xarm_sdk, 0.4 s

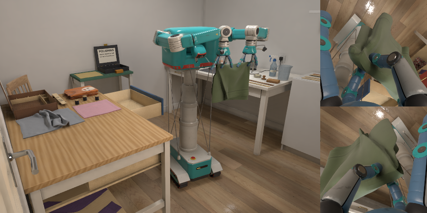R 486 -56 1080, 1 0 -100, -100 -4 -1, 4, tips 0 9 118, 83 0 119, 0 26 121, -75 0 122. L 487 148 1076, 0 0 -100, 100 2 0, 2, tips 0 -1 119, 75 0 122, 0 -16 120, -85 0 118. Base. Camera 1682 -993 1383, -86 37 -35, 40 92 -2
right.set_servo_cartesian([485.9, -56.2, 1080.4, -179.4, -0.1, -87.6])
right.set_gripper_position(29)
right.move_thumb(0.0, 8.6, 118.3)
right.move_index(83.1, 0.0, 118.8)
right.move_middle(0.0, 26.2, 120.9)
right.move_ring(-75.2, 0.0, 122.0)
left.set_servo_cartesian([486.8, 148.3, 1075.7, -179.8, 0.2, 91.3])
left.set_gripper_position(13)
left.move_thumb(0.0, -1.0, 119.2)
left.move_index(75.2, 0.0, 122.0)
left.move_middle(0.0, -16.3, 119.7)
left.move_ring(-84.8, 0.0, 117.7)
base.move(0.0, 0.0, 0.0)

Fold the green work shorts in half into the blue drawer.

right.set_servo_cartesian([486.4, -56.2, 1080.7, -179.4, -0.1, -87.5])
right.set_gripper_position(0)
right.move_thumb(0.0, 24.3, 104.8)
right.move_index(85.1, 0.0, 117.1)
right.move_middle(0.0, -3.1, 105.0)
right.move_ring(-75.5, 0.0, 121.5)
left.set_servo_cartesian([487.1, 148.5, 1076.0, -179.8, 0.2, 91.3])
left.set_gripper_position(0)
left.move_thumb(0.0, -18.0, 105.1)
left.move_index(75.9, 0.0, 121.3)
left.move_middle(0.0, 9.5, 102.7)
left.move_ring(-85.0, 0.0, 117.9)
base.move(-19.0, 0.9, -0.7)
